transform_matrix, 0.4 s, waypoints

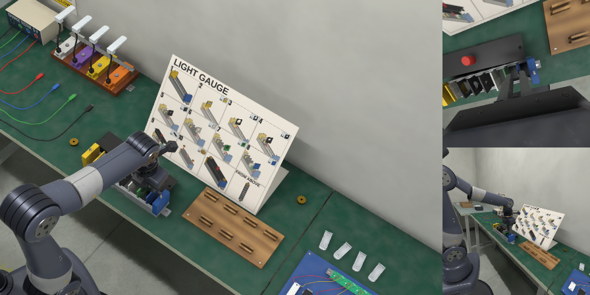R 404 113 87, 15 7 -99, 38 -93 -1, 16. Base. Camera -32 -671 1536, 38 45 -81, 84 -54 9
matrix: 0.912 0.380 0.153 0.404 0.373 -0.925 0.074 0.113 0.170 -0.011 -0.985 0.087; gripper: 0.016
base: 0.000 0.000 0.000

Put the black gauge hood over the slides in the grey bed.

matrix: 0.849 0.349 0.396 0.389 0.316 -0.937 0.148 0.182 0.423 -0.001 -0.906 0.107; gripper: 0.045
base: 0.000 0.001 0.000
